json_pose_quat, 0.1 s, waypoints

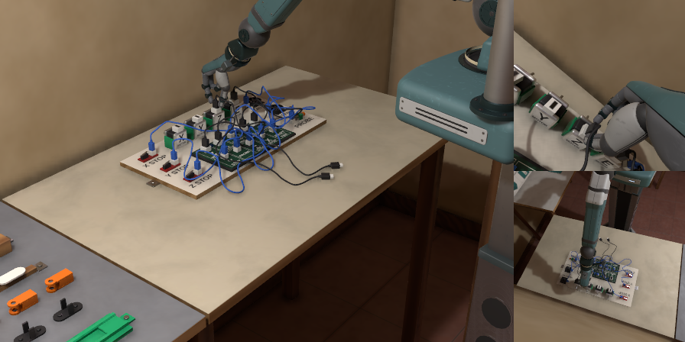R 765 119 86, 2 1 -100, 99 13 2, 9, tips 15 30 124, 16 64 125, 6 44 72. Base. Camera -655 1175 867, 67 -56 -49, -64 -76 -1
{"arm": {"position": [0.765, 0.119, 0.086], "rotation": [0.003, 0.659, 0.752, 0.012], "gripper": 0.009, "thumb": [0.015, 0.030, 0.124], "index": [0.016, 0.064, 0.125], "middle": [0.006, 0.044, 0.072]}, "base": [0.000, 0.000, 0.000]}

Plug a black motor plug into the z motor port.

{"arm": {"position": [0.766, 0.112, 0.101], "rotation": [0.005, 0.657, 0.754, 0.012], "gripper": 0.017, "thumb": [0.015, 0.025, 0.124], "index": [0.015, 0.068, 0.125], "middle": [0.006, 0.044, 0.073]}, "base": [0.000, 0.000, -0.001]}
